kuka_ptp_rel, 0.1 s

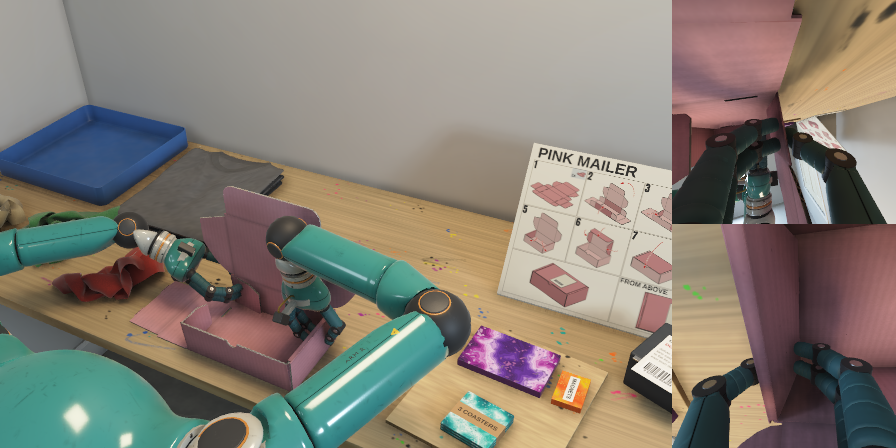R joints 122 58 -76 110 90 -94 -9, 504 -110 35, 14 -10 -98, 5 99 -10, 20, tips 0 -20 144, 12 18 145, -12 17 146. L joints 75 77 -44 109 125 -38 -156, 545 95 49, 21 -87 -44, 96 11 24, 0, tips 0 6 145, 12 -12 146, -12 -10 143. Torso joints 314. Base. Camera -320 -630 954, 71 41 -57, 47 -88 -4

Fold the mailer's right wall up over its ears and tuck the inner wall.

R: PTP_REL {A1 -2.15, A2 1.44, A3 2.13, A4 0.23, A5 0.51, A6 1.36, A7 -1.38}
R: GRIP(3.9)
R: SET_thumb({thumb_x 0.0, thumb_y 1.9, thumb_z -1.4})
R: SET_middle({middle_x 0.0, middle_y -1.1, middle_z -0.1})
L: PTP_REL {A1 -0.17, A2 -0.15, A3 -0.06, A4 -0.13, A5 -0.01, A6 0.03, A7 -0.18}
L: GRIP(0.5)
SET_torso({t1 1.4})
